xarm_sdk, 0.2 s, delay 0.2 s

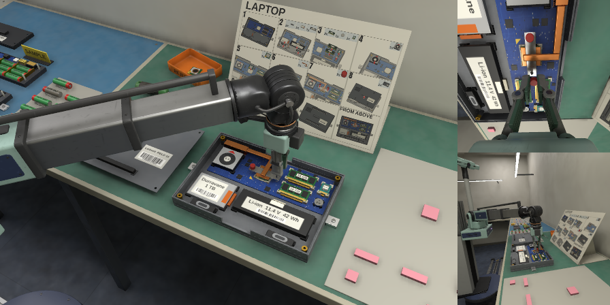R 549 -612 55, 0 0 -100, 100 -1 0, 12. Base. Camera -59 -847 820, 58 35 -74, 46 -88 -6
arm.set_servo_cartesian([549.0, -611.9, 54.9, 179.9, 0.0, 89.1])
arm.set_gripper_position(104)
base.move(0.0, 0.0, 0.0)

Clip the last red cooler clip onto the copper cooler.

arm.set_servo_cartesian([545.8, -608.4, 49.8, 180.0, 0.0, 89.2])
arm.set_gripper_position(0)
base.move(0.0, -0.2, 0.0)
